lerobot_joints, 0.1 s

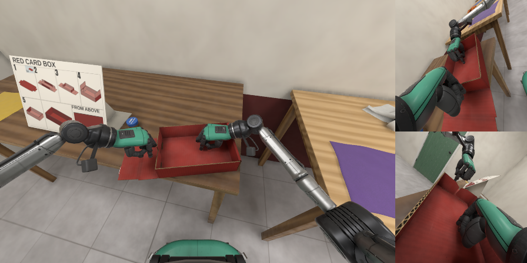R joints 31 23 -30 85 88 -68 -70, 478 -18 813, 3 43 -90, 6 90 43, 0, tips 21 44 81, 17 48 125, 6 44 74, -10 40 67, -23 38 59. L joints 15 63 -23 120 86 -52 -35, 412 168 866, 6 -16 -99, -43 88 -17, 0, tips 21 -44 80, 17 -48 125, 6 -43 74, -10 -40 66, -22 -39 60. Torso joints 256. Base. Head 0 42. Camera 130 0 1306, 66 0 -75, 0 -100 0
{"right_j1.pos": 30.7, "right_j2.pos": 23.3, "right_j3.pos": -30.0, "right_j4.pos": 85.1, "right_j5.pos": 88.4, "right_j6.pos": -67.8, "right_j7.pos": -70.3, "right_grip.pos": 0, "right_thumb_x.pos": 21.2, "right_thumb_y.pos": 44.2, "right_thumb_z.pos": 80.5, "right_index_x.pos": 17.2, "right_index_y.pos": 47.8, "right_index_z.pos": 124.5, "right_middle_x.pos": 5.8, "right_middle_y.pos": 43.9, "right_middle_z.pos": 74.0, "right_ring_x.pos": -10.0, "right_ring_y.pos": 40.1, "right_ring_z.pos": 66.6, "right_little_x.pos": -22.7, "right_little_y.pos": 38.4, "right_little_z.pos": 59.4, "left_j1.pos": 15.5, "left_j2.pos": 62.9, "left_j3.pos": -23.2, "left_j4.pos": 120.3, "left_j5.pos": 85.7, "left_j6.pos": -52.4, "left_j7.pos": -34.6, "left_grip.pos": 0, "left_thumb_x.pos": 20.6, "left_thumb_y.pos": -44.3, "left_thumb_z.pos": 80.1, "left_index_x.pos": 17.2, "left_index_y.pos": -47.9, "left_index_z.pos": 124.6, "left_middle_x.pos": 6.1, "left_middle_y.pos": -43.3, "left_middle_z.pos": 74.4, "left_ring_x.pos": -10.0, "left_ring_y.pos": -40.1, "left_ring_z.pos": 66.1, "left_little_x.pos": -22.3, "left_little_y.pos": -39.2, "left_little_z.pos": 59.7, "t1.pos": 255.6, "forward.pos": 0.0, "left.pos": 0.0, "turn_left.pos": 0.0, "pan.pos": 0.0, "tilt.pos": 42.0}

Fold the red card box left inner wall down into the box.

{"right_j1.pos": 30.7, "right_j2.pos": 22.9, "right_j3.pos": -30.4, "right_j4.pos": 84.1, "right_j5.pos": 87.9, "right_j6.pos": -67.5, "right_j7.pos": -70.8, "right_grip.pos": 0, "right_thumb_x.pos": 21.2, "right_thumb_y.pos": 44.3, "right_thumb_z.pos": 80.6, "right_index_x.pos": 16.4, "right_index_y.pos": 46.6, "right_index_z.pos": 124.0, "right_middle_x.pos": 5.8, "right_middle_y.pos": 43.9, "right_middle_z.pos": 73.9, "right_ring_x.pos": -10.1, "right_ring_y.pos": 39.6, "right_ring_z.pos": 66.3, "right_little_x.pos": -22.6, "right_little_y.pos": 38.4, "right_little_z.pos": 59.3, "left_j1.pos": 4.6, "left_j2.pos": 71.0, "left_j3.pos": -14.2, "left_j4.pos": 121.3, "left_j5.pos": 97.1, "left_j6.pos": -46.8, "left_j7.pos": -42.7, "left_grip.pos": 0, "left_thumb_x.pos": 21.3, "left_thumb_y.pos": -44.7, "left_thumb_z.pos": 80.6, "left_index_x.pos": 17.0, "left_index_y.pos": -47.6, "left_index_z.pos": 124.9, "left_middle_x.pos": 6.1, "left_middle_y.pos": -43.1, "left_middle_z.pos": 74.6, "left_ring_x.pos": -10.0, "left_ring_y.pos": -40.3, "left_ring_z.pos": 66.0, "left_little_x.pos": -22.3, "left_little_y.pos": -39.2, "left_little_z.pos": 59.6, "t1.pos": 255.2, "forward.pos": 0.1, "left.pos": -0.1, "turn_left.pos": 0.0, "pan.pos": -0.2, "tilt.pos": 42.0}
